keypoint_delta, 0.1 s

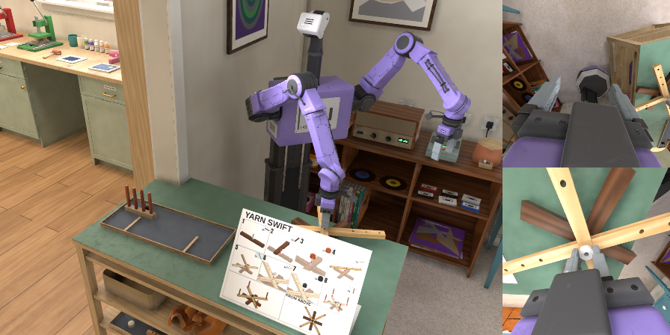R 310 980 1309, 1 100 0, 20 0 98, 26. L 780 773 1504, 0 100 0, -78 0 -63, 94. Base. Camera 1075, 2 50 87, 100 -3 0

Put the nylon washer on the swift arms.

R501503502502500509498500491 L500500500 B500500500
